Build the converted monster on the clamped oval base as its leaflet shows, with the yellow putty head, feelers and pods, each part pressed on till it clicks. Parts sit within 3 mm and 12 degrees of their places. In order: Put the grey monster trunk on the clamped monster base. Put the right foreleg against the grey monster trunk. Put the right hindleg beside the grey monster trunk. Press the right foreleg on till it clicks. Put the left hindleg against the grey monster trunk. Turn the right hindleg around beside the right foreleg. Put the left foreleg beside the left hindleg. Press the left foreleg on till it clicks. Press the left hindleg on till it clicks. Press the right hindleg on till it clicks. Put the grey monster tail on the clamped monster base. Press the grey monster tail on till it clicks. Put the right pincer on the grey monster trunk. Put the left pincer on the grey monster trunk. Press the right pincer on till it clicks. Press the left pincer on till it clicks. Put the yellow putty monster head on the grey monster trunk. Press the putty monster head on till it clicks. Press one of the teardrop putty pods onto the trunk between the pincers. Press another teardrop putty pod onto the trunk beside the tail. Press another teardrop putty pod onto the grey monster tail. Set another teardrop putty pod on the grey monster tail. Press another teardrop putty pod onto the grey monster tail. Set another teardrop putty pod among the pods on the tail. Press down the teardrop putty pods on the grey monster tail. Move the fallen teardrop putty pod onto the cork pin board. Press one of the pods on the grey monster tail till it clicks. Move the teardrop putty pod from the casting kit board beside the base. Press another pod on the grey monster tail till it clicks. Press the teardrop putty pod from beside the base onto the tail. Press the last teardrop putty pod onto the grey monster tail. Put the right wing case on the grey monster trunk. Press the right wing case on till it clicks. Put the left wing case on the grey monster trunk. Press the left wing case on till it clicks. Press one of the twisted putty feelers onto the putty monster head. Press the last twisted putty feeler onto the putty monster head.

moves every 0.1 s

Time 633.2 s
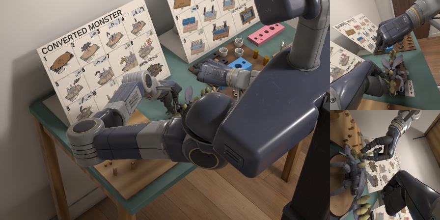C547 R532807572471568567408461500000t521544580i517547624m506544575r490540566l478539560e648786524 L511816546526596492465502406000t516463624i516443626m506456568r490459561l479460555e459750456

L500502499t500490497i501510496
L501503499t501483494i503517493m500500499r500499498l500500499
L501504499t502478491i504521491m500500497l500499498
L501505498r500500497
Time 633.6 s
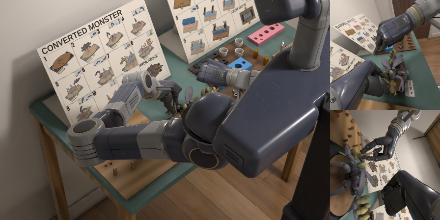C547 R532807572471568567408461500000t521544580i517547624m506544575r490540566l478539560e648786524 L511816546526596492465502406000t516462624i516445625m506456566r490458559l478459554e460750456

L501507498t502478491m500500497r500499497l500499498
L501508498i504521491l500499498
L501509498m500499498l500499498
L501510499
